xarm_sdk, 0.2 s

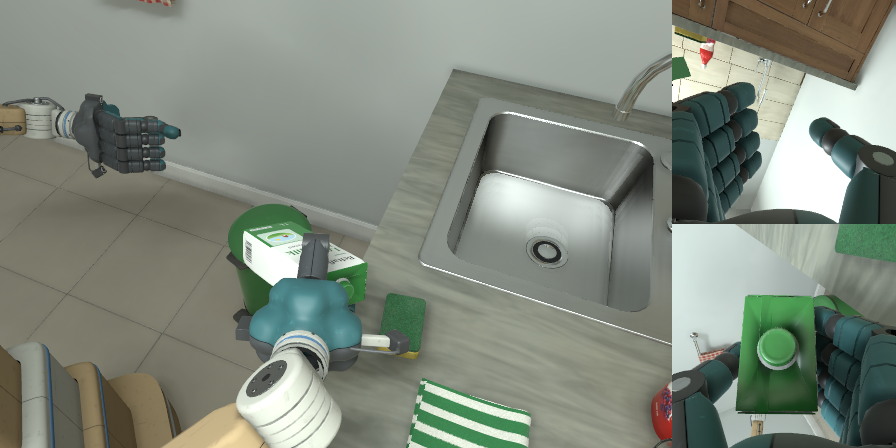R 605 -149 956, 38 77 -51, -24 -45 -86, 55, tips 0 -47 180, 43 34 183, 14 34 183, -14 34 183, -43 34 183. L 452 393 835, 86 -50 -9, 44 83 -36, 55, tips 0 42 180, 43 -39 183, 14 -39 183, -14 -39 183, -43 -39 183. Camera 477 -531 1550, 24 60 -76, 93 -38 0
right.set_servo_cartesian([604.7, -149.0, 956.0, -120.5, 0.8, -26.8])
right.set_gripper_position(297)
right.move_thumb(0.0, -46.7, 180.0)
right.move_index(42.7, 33.7, 183.5)
right.move_middle(14.2, 33.7, 183.5)
right.move_ring(-14.2, 33.7, 183.5)
right.move_little(-42.7, 33.7, 183.4)
left.set_servo_cartesian([452.2, 393.4, 834.8, -103.5, 68.6, -132.5])
left.set_gripper_position(299)
left.move_thumb(0.0, 41.7, 180.5)
left.move_index(42.7, -39.2, 183.4)
left.move_middle(14.2, -39.2, 183.4)
left.move_ring(-14.2, -39.2, 183.4)
left.move_little(-42.7, -39.2, 183.4)

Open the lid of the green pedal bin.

right.set_servo_cartesian([578.4, -130.2, 940.0, -117.4, 8.8, -30.6])
right.set_gripper_position(216)
right.move_thumb(0.0, -36.7, 178.9)
right.move_index(42.7, 28.4, 182.5)
right.move_middle(14.2, 28.4, 182.5)
right.move_ring(-14.2, 28.4, 182.5)
right.move_little(-42.7, 28.4, 182.4)
left.set_servo_cartesian([453.3, 389.5, 821.0, -100.5, 62.1, -123.2])
left.set_gripper_position(301)
left.move_thumb(0.0, 42.4, 180.9)
left.move_index(42.7, -39.0, 183.1)
left.move_middle(14.2, -39.0, 183.1)
left.move_ring(-14.2, -39.0, 183.1)
left.move_little(-42.7, -39.0, 183.1)
